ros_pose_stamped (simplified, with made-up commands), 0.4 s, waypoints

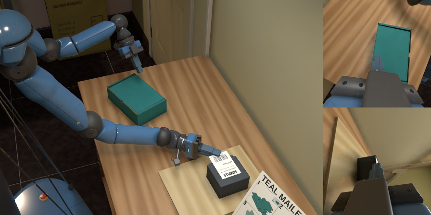R 619 -540 84, 52 -86 -1, 0 -1 100, 0. L 630 -1 143, 4 -57 -82, -100 -4 -3, 0. Base. Camera -157 -1283 1331, 42 59 -69, 81 -59 -2
right_pose: {position: {x: 0.6185, y: -0.5401, z: 0.0837}, orientation: {x: 0.687, y: 0.189, z: 0.190, w: 0.676}}
right_gripper: {position: 0.0003}
left_pose: {position: {x: 0.6303, y: -0.0006, z: 0.1431}, orientation: {x: 0.683, y: -0.665, z: 0.227, w: 0.199}}
left_gripper: {position: 0.0000}
base: {forward: 0.0000, left: 0.0000, turn_left: 0.000}

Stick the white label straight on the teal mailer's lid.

right_pose: {position: {x: 0.6231, y: -0.5218, z: 0.1081}, orientation: {x: 0.687, y: 0.190, z: 0.188, w: 0.676}}
right_gripper: {position: 0.0000}
left_pose: {position: {x: 0.6303, y: -0.0005, z: 0.1430}, orientation: {x: 0.683, y: -0.665, z: 0.227, w: 0.199}}
left_gripper: {position: 0.0002}
